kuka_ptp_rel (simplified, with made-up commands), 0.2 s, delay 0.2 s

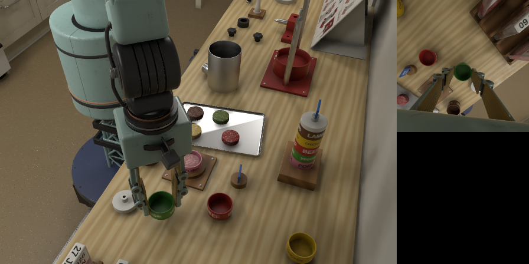R joints 50 38 114 -1 28 1, 475 -542 74, 0 -1 -100, -77 -64 1, 56. Torso joints 154. Camera 702 -941 734, -24 66 -71, 94 34 1

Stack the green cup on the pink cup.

PTP_REL {A1 -1.78, A2 -1.68, A3 2.54, A4 0.22, A5 -0.69, A6 -5.45}
GRIP(51.8)
